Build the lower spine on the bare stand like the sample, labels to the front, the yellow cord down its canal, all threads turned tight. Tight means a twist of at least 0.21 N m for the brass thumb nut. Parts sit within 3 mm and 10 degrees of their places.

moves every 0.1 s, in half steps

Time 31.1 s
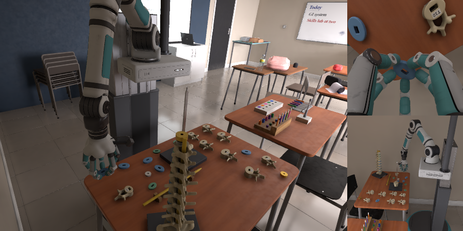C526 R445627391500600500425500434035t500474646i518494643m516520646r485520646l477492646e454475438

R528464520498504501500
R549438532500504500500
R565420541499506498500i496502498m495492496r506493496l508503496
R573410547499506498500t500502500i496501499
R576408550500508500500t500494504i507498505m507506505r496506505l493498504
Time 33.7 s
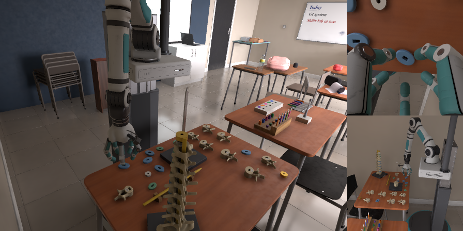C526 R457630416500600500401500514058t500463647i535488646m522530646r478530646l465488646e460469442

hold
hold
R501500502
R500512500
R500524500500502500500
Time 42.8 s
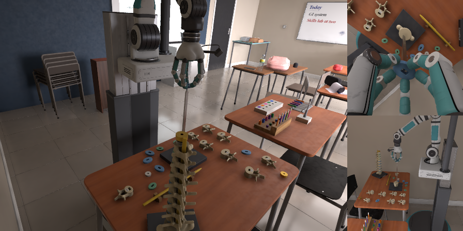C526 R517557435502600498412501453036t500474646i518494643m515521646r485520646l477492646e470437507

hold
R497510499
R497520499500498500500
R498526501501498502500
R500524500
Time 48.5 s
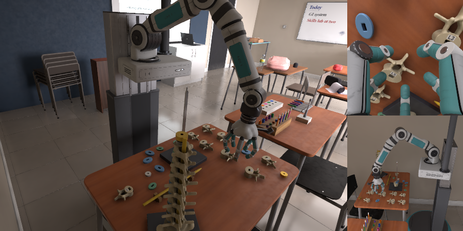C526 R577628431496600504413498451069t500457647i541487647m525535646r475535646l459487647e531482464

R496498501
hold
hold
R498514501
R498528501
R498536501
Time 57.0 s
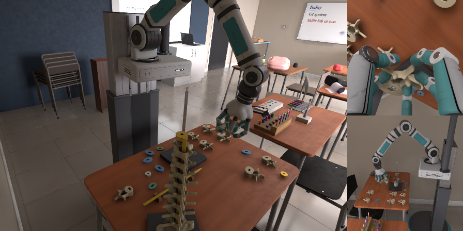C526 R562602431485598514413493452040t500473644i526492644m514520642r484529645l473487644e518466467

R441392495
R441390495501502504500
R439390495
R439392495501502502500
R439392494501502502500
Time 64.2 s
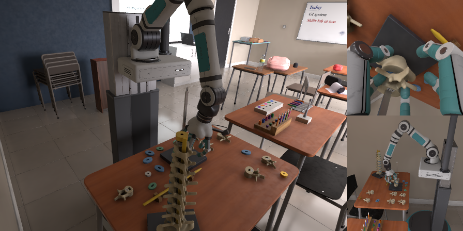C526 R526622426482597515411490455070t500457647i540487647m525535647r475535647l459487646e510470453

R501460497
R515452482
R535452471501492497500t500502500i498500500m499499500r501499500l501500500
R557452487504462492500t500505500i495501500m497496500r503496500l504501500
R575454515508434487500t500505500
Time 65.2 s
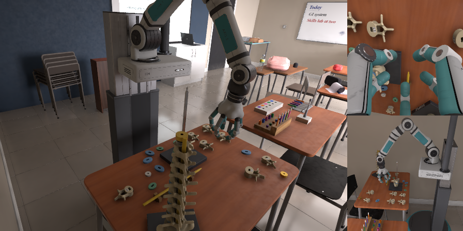C526 R559606433489599508491507401055t500465646i533489646m521529646r479529646l465489646e516463468

R583526539504410486500i503499501
R583534539502410487500
R584540541502410487500i501500500
R584542541500410487500
R581544540498412488500
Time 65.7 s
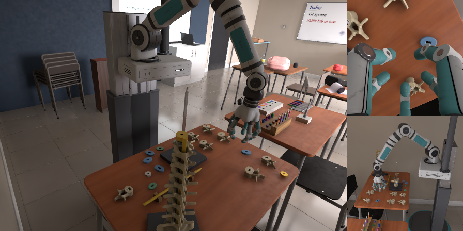C526 R583617443496600503569505428058t500463646i535488647m522530647r478530647l465489646e529473473

R573550534497420491500
R560554528497434492500
R536552519498460494500
R513542508499482496500
R501522502
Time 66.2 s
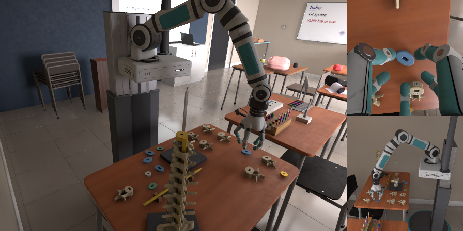C526 R594630449499600500593500463058t500463646i535488647m522530647r478530647l465489646e539485475

hold
hold
hold
R498512501
R498524501
R496532501
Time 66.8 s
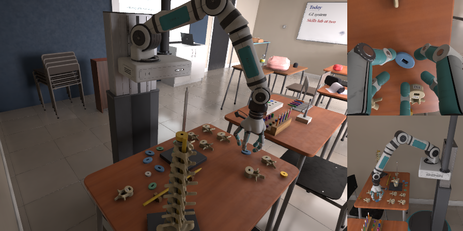C526 R594633449500600500593500462058t500463646i535488647m522530647r478530647l465489646e541487474

R498530501500498500500
R498528501
R498524501
R496514501
hold
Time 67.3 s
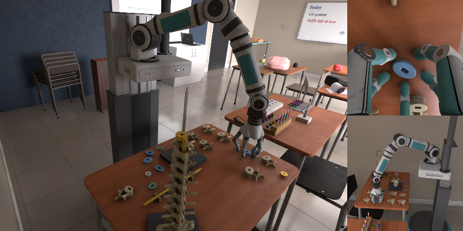C526 R595640449500600500593500463057t500463646i535488646m522529646r478529647l465489646e543493473

hold
Rt500501500i499501500m499499500r501499500l501500500
Rt500505500i496502500m497496500r503496500l504501500
Rt500508500i492503500m495493500r505493500l507502500
R496500499t500510500i490503500m493491500r507491500l510503500
Rt500510500i490503500m494492500r506492500l510503500
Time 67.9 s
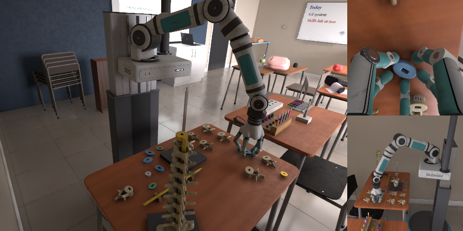C526 R595640448500600500593500463040t500472646i527491647m517523647r483523647l472491646e543493473

Rt500503499i495501498m497496498r503496498l504501499
Rt500505497i492503496m495493496r505493496l508502496
Rt500507496i491503495m492490494r507491494l510503494
Rm493491495r506492496l510503496
hold
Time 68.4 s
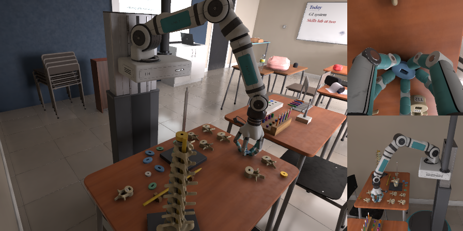C526 R594640448500600500593500463035t500474646i518494643m516520646r486520645l475492645e543493473

R498496501i498501499m492493496r504494497l508503497
R498484501
R498470501
R498456501
R498450501
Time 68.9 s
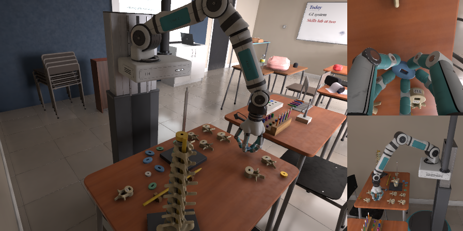C526 R594634448500600500593500463035t500474646i518494643m516520646r486520645l475492645e541489474

R498454501
R496466501i497500499l509502496
R498480501
hold
hold
hold
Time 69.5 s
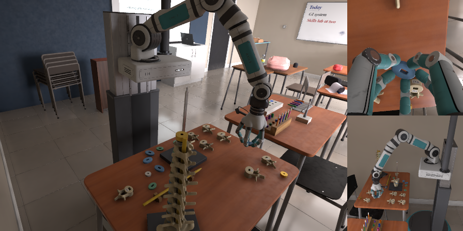C526 R594628449500600500593500463035t500474646i518494643m516520646r486520645l475492645e539484475

R484484497500512500500
R468466494500528500500m491494495l509502496
R449440492500546500500
R431420490500562500500
R420408487500572500500
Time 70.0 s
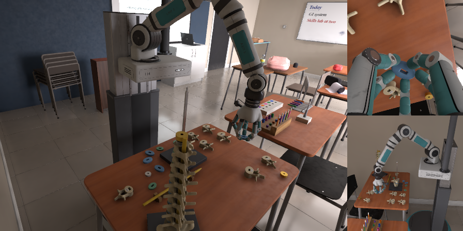C526 R585616447500600500576500435035t500474646i518494643m515520645r486519645l475492645e530472476

R415404487500576500500
R414402485500580500500
R414402485501580502500
R413402486501580502500
R413402486501578502500
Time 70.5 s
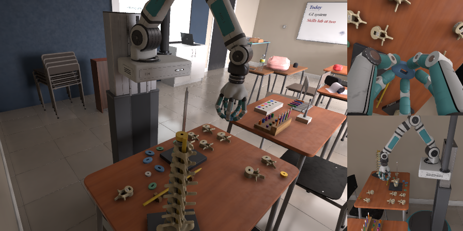C526 R562591443500600500513500401035t500474646i518494643m515520645r485519645l475492645e507451482

R414402485501578502500
R414402485501580502500
R414402485500580500500
R413404486500580500500
R408406485501580502500t500508497i496500498m492494496r504494497
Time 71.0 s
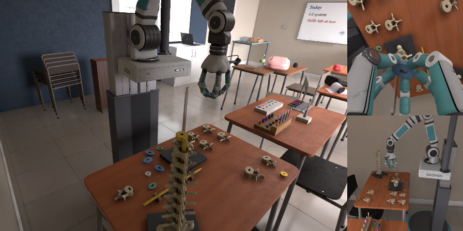C526 R539565439501600500443501418035t500474646i518494643m515520645r485519645l475492645e482439496

R406414484501580502500
R406436484501574502500
R414462485501564502500
R443498488501540502500
R472526493501518502500
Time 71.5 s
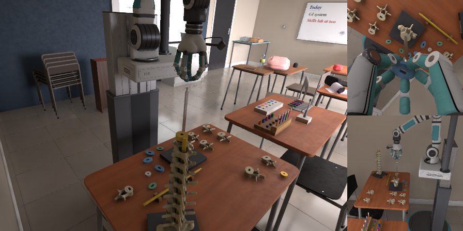C526 R518551435501600500406501465035t500474646i517494643m515520645r485519645l475492646e469437508

R492530496
R499518498499500503500
R498510501
R498508501
R498506501
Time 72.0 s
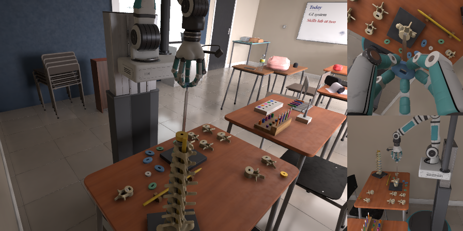C526 R517557435500600500405500468035t500474646i517494642m515520645r485519645l475492646e471437506

R498504501
hold
hold
hold
R497508499
R497520499500498500500
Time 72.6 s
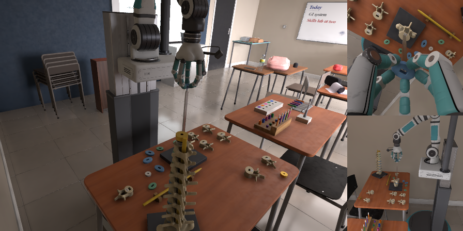C526 R517558435500600500405500467035t500474646i517494642m515520645r485519645l475492646e471437505

R497526499502496499500m493494497r504495498
R498526501
R498526501500498500500
R499530498503498503500
R501536496518498515500
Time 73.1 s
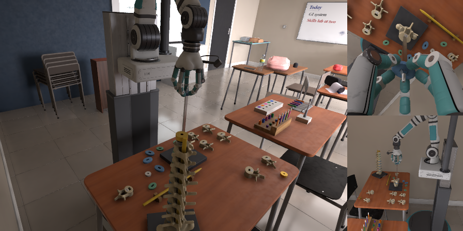C526 R517566435499600501406499465035t500474646i517494642m515521646r485520646l475492645e475438499

R504544492531500529500
R506548492539500535500i498501499m492493496
R506550492539500535500
R504556492536500532500r506492496l511502495
R502560495531500528500t500507497i498501500m493492496r508491495l511503496
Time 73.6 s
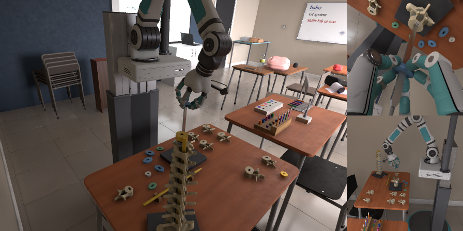C526 R518579434470590533409484462031t500476645i515494641m513520645r486518646l477492645e495450471

R499570498518500517500m494493496r505494497l509503496
R498584501506500506500
R498594501
R498596501
R496584501
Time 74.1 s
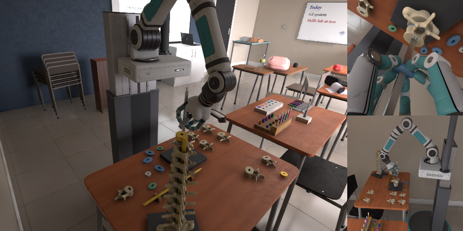C526 R518601433463583541411480460030t500477645i515495642m513520645r486518646l477493645e507466456

R496566501t500504498i501500500m496494497r504496497l508502496
R496548501t500503499i502499501m497496498r503498498l507502497
R498534501i502500501m498497499r502498499l506502497
R498520501t500501499i500500501m498499499r501499499l502501499
Rt500500499i499500499m499500500r499500500l499500500
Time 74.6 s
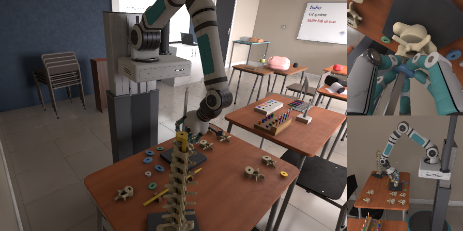C526 R518614433463584540410480460031t500476645i516494643m514520646r486519646l477493645e510474451

Rt500499500i499500499
Ri500500499m500501500r499501500l499499500
Rt500499500i501500500l498499500
Rt500498500i503499500m501502499r498503500l497499500
Rt500493501i509497502m504506500r495507501l494498501
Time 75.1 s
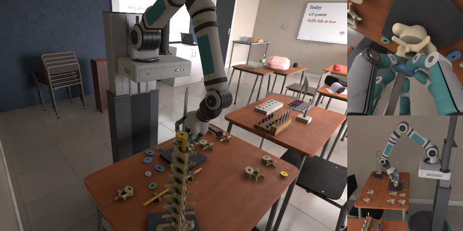C526 R518614433463584540410480460035t500474645i516494642m514521646r485520646l475492645e510474451

Rt500490502i514496504m506508501r494509501l492497501
Rt500492501i514496504
Ri510497503
Ri506498501l498499500
Ri505498501m501501500
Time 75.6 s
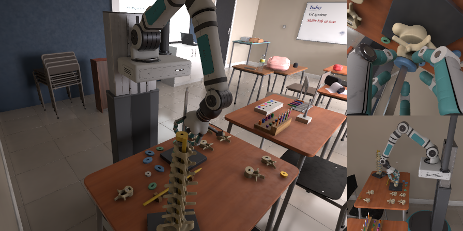C526 R518614433463584540410480460054t500465646i530490645m520529646r479528647l467490646e510474451

Ri506498501
Ri506498502m501500500
Ri507498502
hold
Ri507497502
R499486498499500498500i508497503
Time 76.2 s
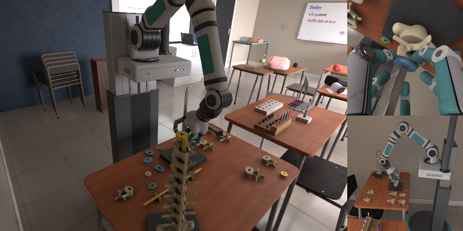C526 R518614434463584540410480460055t500465646i531490645m521529646r479529647l466489646e510474451

R504468492497500497500
R521456474487500487500i504499501
R541454454476500479500t500498500i499501499m501501500r499501500l498499500
R560480446473502476500t500495500i501500499m503504500r497504500l495498500
R574514451476502481500t500493500i503499499m504506500r496506500l493498500
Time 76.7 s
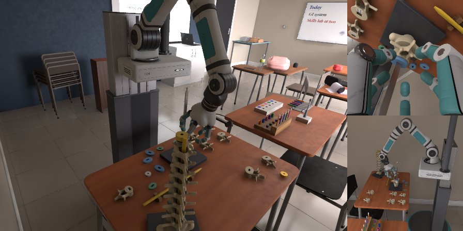C526 R527606425475593527408486463058t500463646i538488647m522530646r478530647l465489646e507465456

R586530485485502486500
R594526529488502489500l497499500
R595514562489502491500
R592504576490502491500
R589500580492502490500
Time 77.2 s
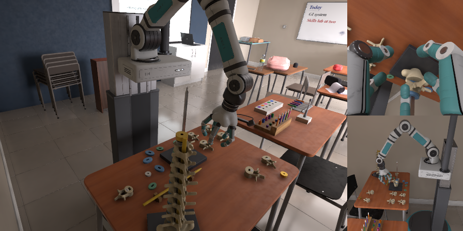C526 R552611432485597516406491466069t500457646i541487647m525535647r475535647l460487646e518468463

R584500579493502492500
R585500581493502492500
R583500582493502492500
R576508586493502492500
R563520592492502490500
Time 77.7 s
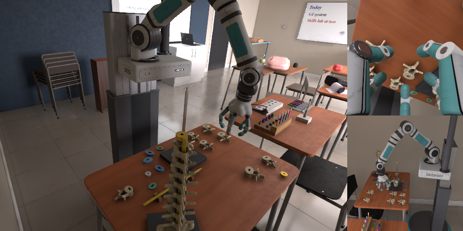C526 R576613454491599509405495468070t500457646i541487647m525535647r475535647l460487646e528468477

R530540583492502490500
R495560565494502494500
R483562537496500495500
R491550516
R495528504
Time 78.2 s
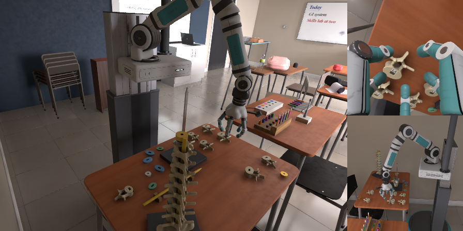C526 R578626468497600504405498469070t500457646i541487647m525535647r475535647l460487646e535474483

R496510501
hold
hold
R497512499
R497528499
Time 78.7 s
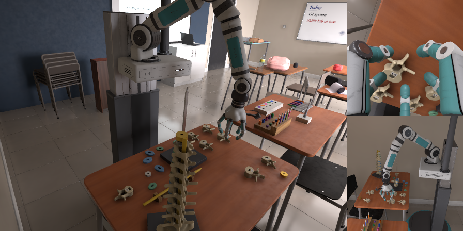C526 R578629469497600504405498469070t500457646i541487647m525535647r475535647l460487646e537476483

R497536499
R498536501500502500500
R496532501
R498526501t500501500i498501500m499499500r501498500l501500500
R498514501503500501500t500504500i495502500m497496500r503495500l505501500
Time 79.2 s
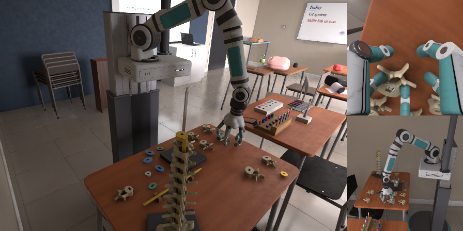C526 R578638468497600504405498470069t500458646i541487647m525535647r475535647l460487646e541483481

R496504501508500504500t500508500i492503500m495493500r505493500l508502500
R494500502508500506500t500510500i490503500m494491500r507491500l510503500
R494500502508500506500t500511500i489503500m493490500r501499500l501501500
R495500504508500506500t500499500i499500499m499499499r501497499l501502499
R495500504508500506500t500499499i497501498m498498498r502494497l505504498
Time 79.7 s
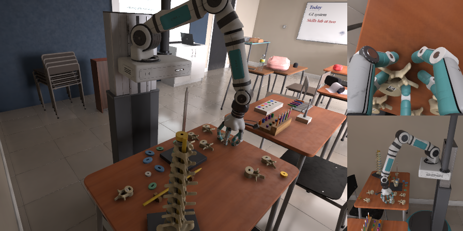C526 R578639469492599511405496470049t500469646i529491646m518525647r480530647l465487647e541485479

R496500506508500506500t500502498i495502496m497496496r506489495l511505496
R496500506508500504500t500505498i493502497m496494497r506489496l511505496
R497498503505500502500r504490496
R496498501503500503500
Ri497501499r501492497
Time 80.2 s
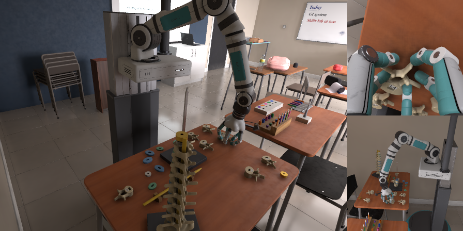C526 R577640470488598516405494469040t500471644i526491643m515520643r486527645l471486645e542487478

R498496501
R498482501
R496468501
R496456499
R497452499
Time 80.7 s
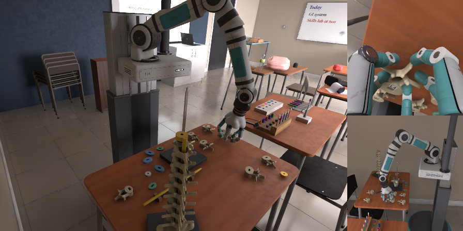C526 R577634470488598517405493469039t500471644i526491643m514520643r486527645l471486645e540483479

R498456501
R498466501
R498480501
hold
hold
hold
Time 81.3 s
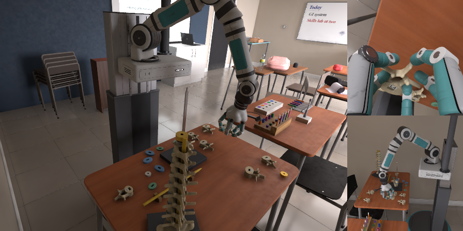C526 R577627470488598517405493469039t500471644i526491643m514520643r486527645l471486645e537477480

hold
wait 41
R489482493
R477462482502498499500
R462436471
R452420464
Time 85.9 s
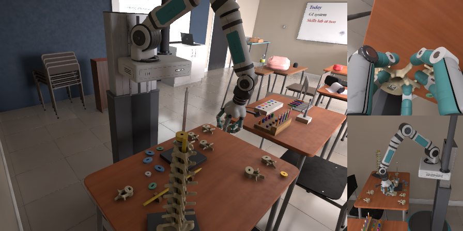C526 R571617465488598517405494469039t500471644i526491643m514520643r486527645l471486645e532471479

R445408457500498500500
R441404457
R441404457503496501500
R443404456
R442404454
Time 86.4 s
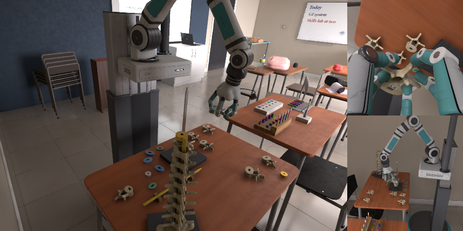C526 R556592454488598518406495466039t500471644i526491643m514520643r486527645l471486645e512454480

R442404454500498500500
R441404457500496500500
R443404456
R442404454503498501500
R440406453503498501500
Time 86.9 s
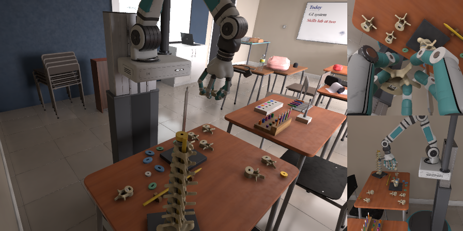C526 R541567441489598519407496464039t500471644i526491643m514520643r486527645l471486645e493444486

R437410452501496502500
R434418449501496502500
R431438447
R436464450
R457500466501498502500
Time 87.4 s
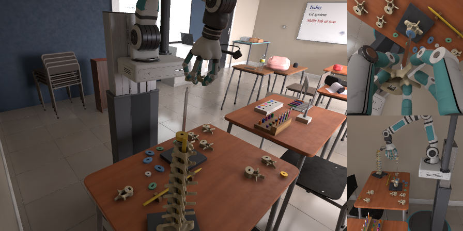C526 R525551428488597519407496463039t500471644i526491643m514520643r486527645l471486645e482440490

R480526486
R495528498500500500500
R498518501
R497510503
R497506503
